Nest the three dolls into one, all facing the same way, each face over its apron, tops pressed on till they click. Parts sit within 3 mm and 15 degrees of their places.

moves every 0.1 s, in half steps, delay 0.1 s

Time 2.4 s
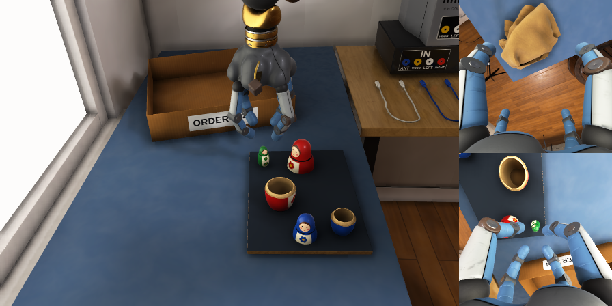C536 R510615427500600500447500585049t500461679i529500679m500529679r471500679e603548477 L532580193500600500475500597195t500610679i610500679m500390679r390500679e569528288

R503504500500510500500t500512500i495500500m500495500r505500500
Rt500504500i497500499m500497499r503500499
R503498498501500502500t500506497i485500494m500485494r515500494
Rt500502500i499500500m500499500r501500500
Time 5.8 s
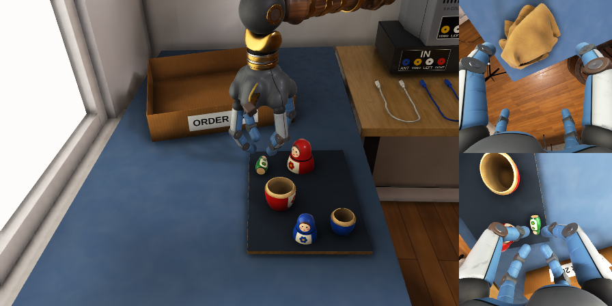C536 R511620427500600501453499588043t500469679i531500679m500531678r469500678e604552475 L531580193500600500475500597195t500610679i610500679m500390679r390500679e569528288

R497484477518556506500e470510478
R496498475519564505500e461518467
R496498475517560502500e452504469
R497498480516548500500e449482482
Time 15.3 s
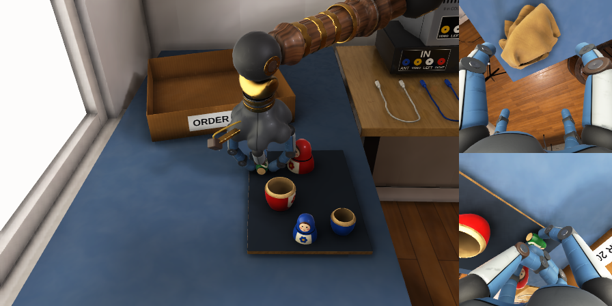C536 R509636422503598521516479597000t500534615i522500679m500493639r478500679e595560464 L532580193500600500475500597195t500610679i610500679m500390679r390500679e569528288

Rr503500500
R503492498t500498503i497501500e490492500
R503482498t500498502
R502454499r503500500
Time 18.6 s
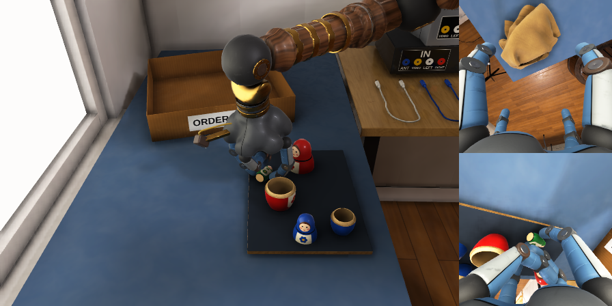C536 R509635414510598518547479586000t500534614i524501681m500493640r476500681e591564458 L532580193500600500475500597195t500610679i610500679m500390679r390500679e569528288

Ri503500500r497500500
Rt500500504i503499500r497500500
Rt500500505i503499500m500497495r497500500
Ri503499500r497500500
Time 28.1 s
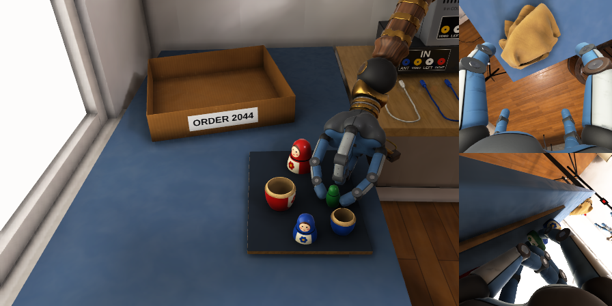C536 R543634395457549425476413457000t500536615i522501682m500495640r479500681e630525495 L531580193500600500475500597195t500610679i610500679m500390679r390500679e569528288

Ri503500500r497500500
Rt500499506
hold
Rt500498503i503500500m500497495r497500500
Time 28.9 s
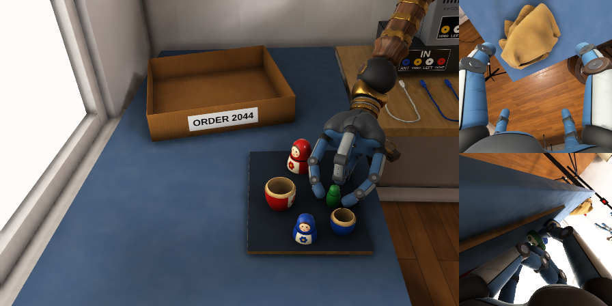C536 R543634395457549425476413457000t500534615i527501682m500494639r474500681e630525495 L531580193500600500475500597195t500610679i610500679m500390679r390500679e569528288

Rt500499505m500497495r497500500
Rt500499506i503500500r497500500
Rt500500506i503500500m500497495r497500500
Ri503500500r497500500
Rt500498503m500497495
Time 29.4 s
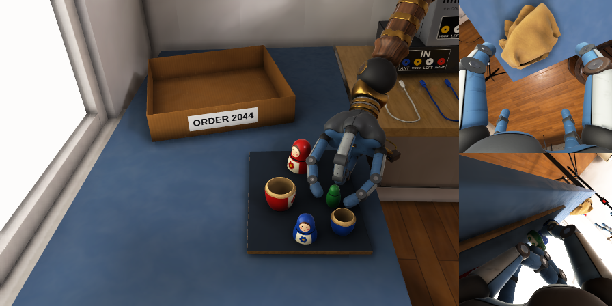C536 R543634395457549425476413457000t500535615i531500681m500495640r469500681e630525495 L531580193500600500475500597195t500610679i610500679m500390679r390500679e569528288

R503496500t500499505i499500498m500492490r501500498
R505492503
R506482508i498500498
R509452511t500499506m500492490
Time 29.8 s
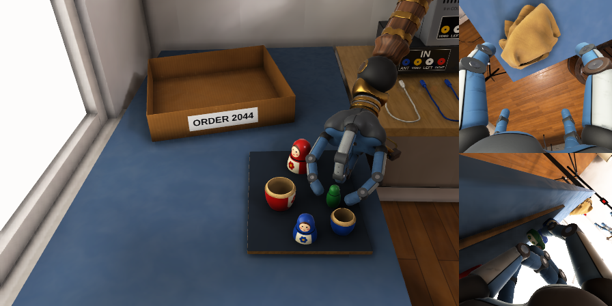C536 R544633396457549425476413457000t500535615i530500679m500494639r470500679e631523495 L531580193500600500475500597195t500610679i610500679m500390679r390500679e569528288

R509422511
R507406505503498500500m500492490
R503406498506498498500m500492490
R498438491520500489500t500500507
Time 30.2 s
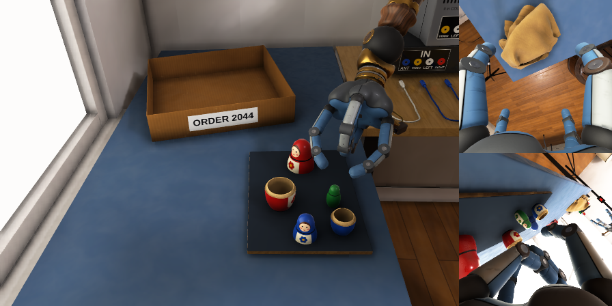C536 R545616398457551425475414455000t500534615i529500679m500493639r470500679e632510498 L532580193500600500475500597195t500610679i610500679m500390679r390500679e569528288

R496476488533500481500t500500505m500492489
R494492487540500476500
R496494488538500477500
R498494488537500478500
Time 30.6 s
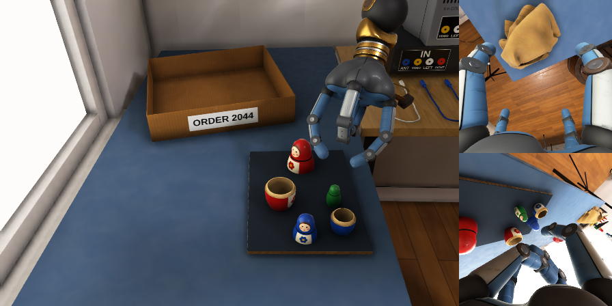C536 R544611396466574441464432436000t500535615i529500679m500493640r470500679e613485494 L531580193500600500475500597195t500610679i610500679m500390679r390500679e569528287

R498494488537500478500t500500506e362400408
R498496488535500480500m500492489e370410394
R498496488533500481500e379420384
R495496491533500481500e394432383
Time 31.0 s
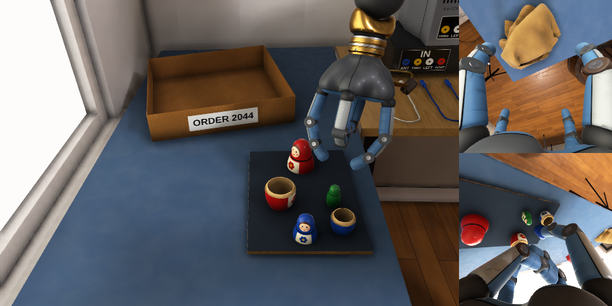C536 R543611395479591463455457422000t500535615i529500679m500493639r470500679e585463477 L531580193500600500475500597195t500610679i610500679m500390679r390500679e569528288

R497498490532500482500e410450390
R497498490532498482500t500499505e422464396
R497498490533498481500e429476398
R498498488531500481500e441494417
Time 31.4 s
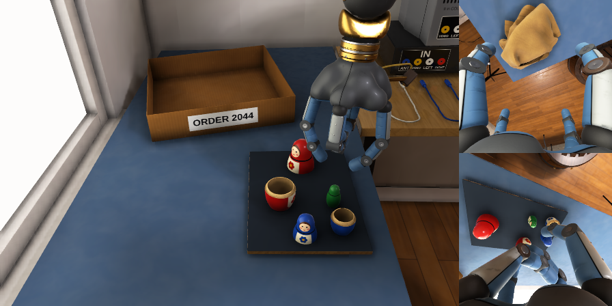C536 R542611394492599487451484414000t500535615i529500679m500493640r470500679e567452455 L531580193500600500475500597195t500610679i610500679m500390679r390500679e569528288

R501498489520500487500e464508455
R502498493511500494500t500500506e483514485
Rt500500507m500492489
R503500500
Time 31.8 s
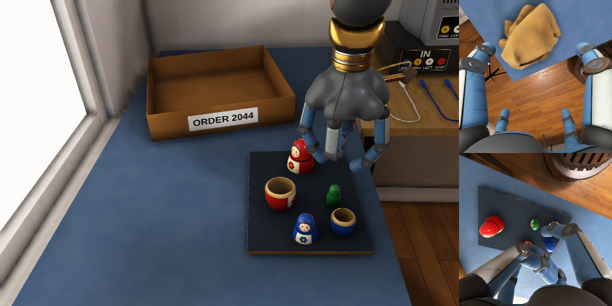C536 R542611392500600500450500413000t500535615i529500679m500493639r470500679e560451445 L531580193500600500475500597195t500610679i610500679m500390679r390500679e569528288

hold
hold
Rt500499505
hold
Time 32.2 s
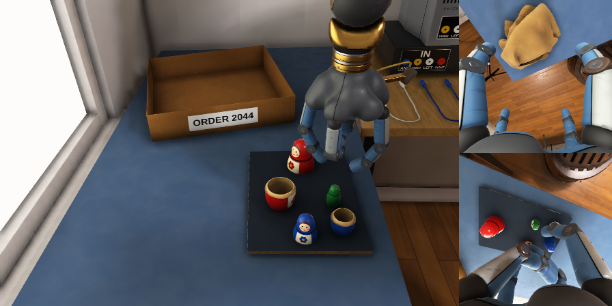C536 R542611393500600500450500413000t500535615i529500679m500493640r470500679e560452445 L531580193500600500475500597195t500610679i610500679m500390679r390500679e569528288

hold
R504500499
Rt500500506m500492488
Rt500500507
hold
Rt500498512i497500500m500494494r503500500
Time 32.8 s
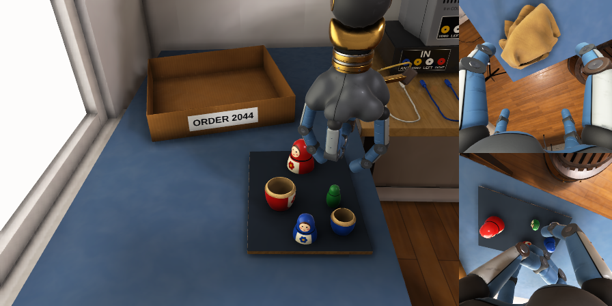C536 R542612393500600500450500413000t500535615i529500679m500492639r470500679e559452445 L531580193500600500475500597195t500610679i610500679m500390679r390500679e569528288

R502500499500502500500t500463553i495500500m500532540r505500500e497510502
R502502499500506500500t500447560e500518513
R504504499500510500500t500446558e503530526
R504508499500514500500t500470524e507542538
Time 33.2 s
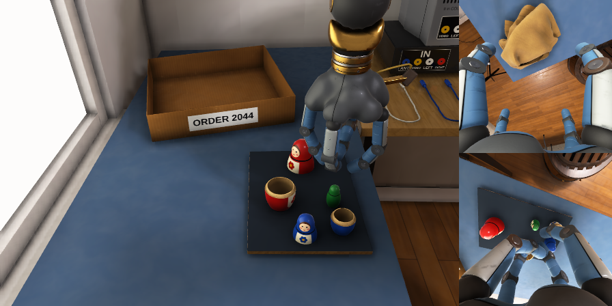C536 R542612393500600500448500415000t500500664i525500679m500520676r474500679e560453447 L531580193500600500475500597195t500610679i610500679m500390679r390500679e569528288

R502512499500520500500t500487507e509552544
R502514499500522500500e511558542
R502514499501520502500t500495501e511560540
R503516498501520502500t500496501e514562543
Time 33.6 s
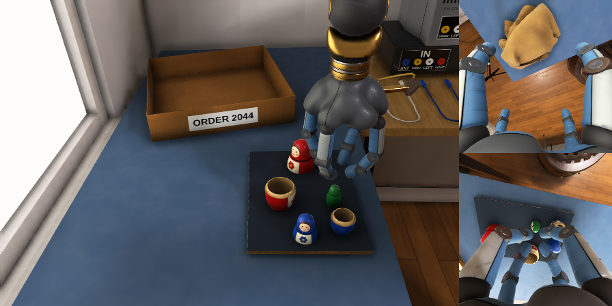C536 R542615393500600500436500424026t500478678i525500679m500524679r475500679e563463456 L531580193500600500475500597195t500610679i610500679m500390679r390500679e569528288

R503514498500522500500e516564539
R502510499500522500500e519564536
R502508499500520500500e520560535
R503506500500518503500e516546523
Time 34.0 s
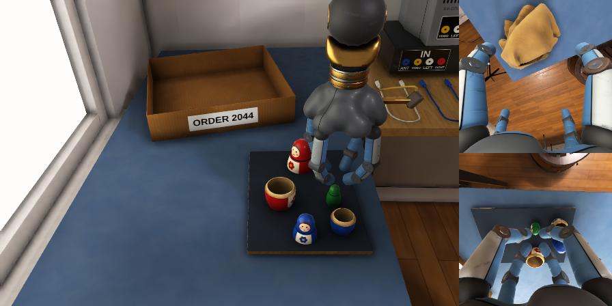C536 R542618393501600500423501437029t500476679i525500679m500524679r475500679e568480467 L531580193500600500475500597195t500610679i610500679m500390679r390500679e569528288

R503504498500516503500
R503502498500510500500
R502500499500504500500
R503500498500502500500
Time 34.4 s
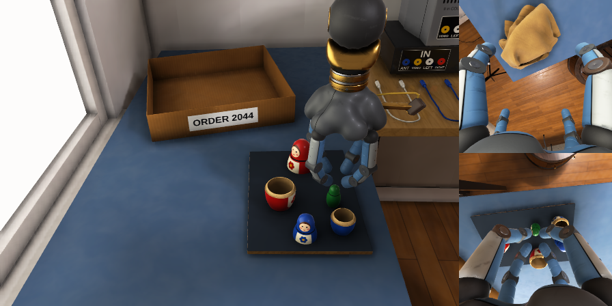C536 R542619393500600500418500443029t500476679i525500679m500524679r475500679e569483469 L532580193500600500475500597195t500610679i610500679m500390679r390500679e569528288

hold
hold
R503498500
R503506500
R501516502
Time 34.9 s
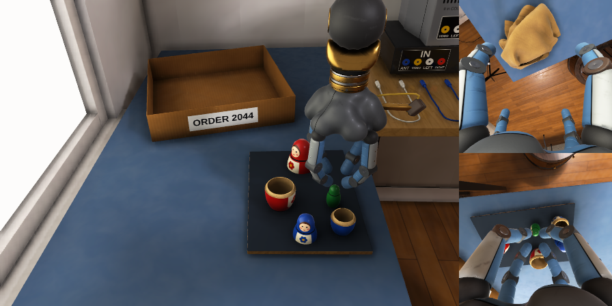C536 R542620393500600500417500444029t500476679i525500679m500524679r475500679e570484469 L531580193500600500475500597195t500610679i610500679m500390679r390500679e569528288

R502526499
R503532498
R502524499
R502512499
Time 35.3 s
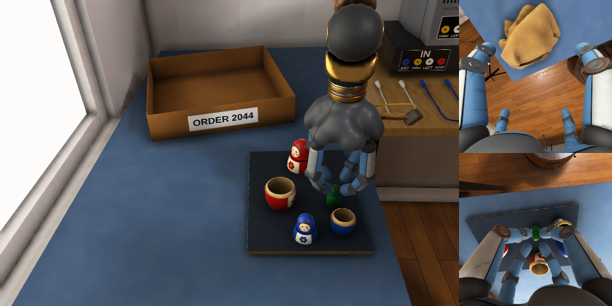C536 R542625393500600500417500444029t500476679i525500679m500524679r475500679e569488469 L531580193500600500475500597195t500610679i610500679m500390679r390500679e569528288

R503504498
hold
hold
Rt500503500i497500500m500497500r504500500
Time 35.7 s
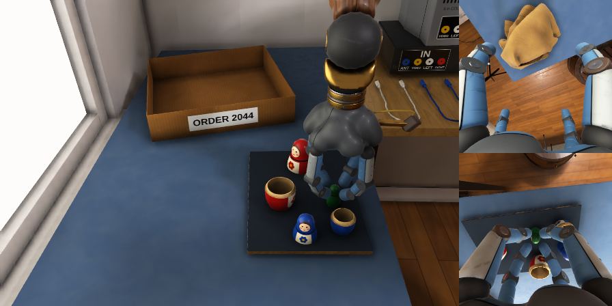C536 R542627393500600500417500444029t500476679i525500679m500524679r475500679e569490469 L532580193500600500475500597195t500610679i610500679m500390679r390500679e569528288

Rt500505500i495500500m500495500r506500500
Rt500505500i494500500
Rt500505500i494500500m500495500r506500500
Rt500505500i494500500m500495500r506500500
Rt500505500i494500499m500495500r506500499
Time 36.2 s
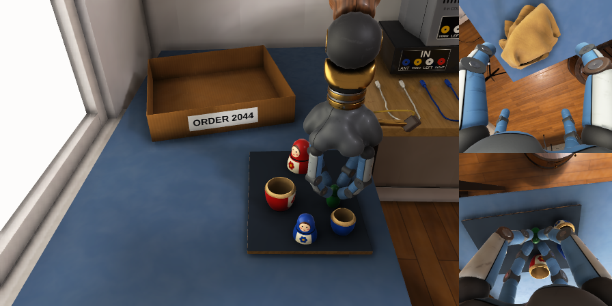C536 R542627393500600500417500444019t500481679i519500679m500519679r481500679e569490469 L531580193500600500475500597195t500610679i610500679m500390679r390500679e569528288

Rt500505500i494500499m500494500r507500499
Rt500502499i496500498m500497498r505500498
Rt500505497i491500495m500492495r509500495
Rt500508494i487500492m500488492r513500491
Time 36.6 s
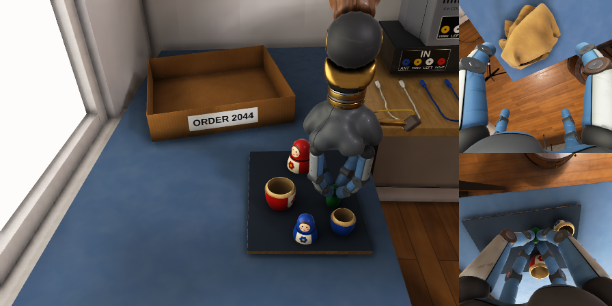C536 R542627393500600500417500444013t500484680i516500680m500517680r484500681e569490469 L532580193500600500475500597195t500610679i610500679m500390679r390500679e569528288

Ri487500492r514500492
R502488499500502500500
R503474495500508500500r513500493
R503456482501522502500
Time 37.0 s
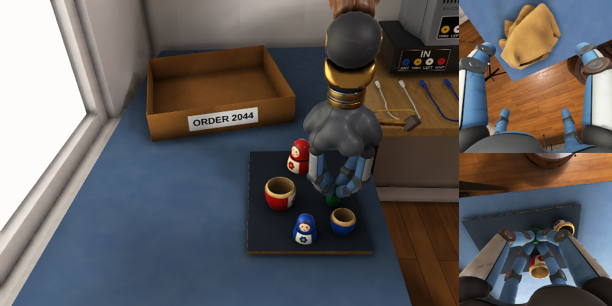C536 R542626393500600500416500445011t500485678i515500679m500516678r485500679e569489469 L531580193500600500475500597195t500610679i610500679m500390679r390500679e569528288

R502444468501540502500e493484491
R505450452500550500500e483496482
R505464442500552500500e478512482
R505482445500554500500e477528480
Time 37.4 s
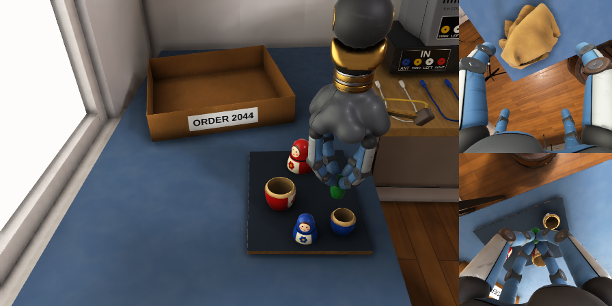C536 R542616386500600500405500469011t500485678i515500679m500515678r484500679e568486468 L532580193500600500475500597195t500610679i610500679m500390679r390500679e569528288

R503496456500554500500e478534479
R503504472500544500500
R503506488500530500500
R503506495498514501500
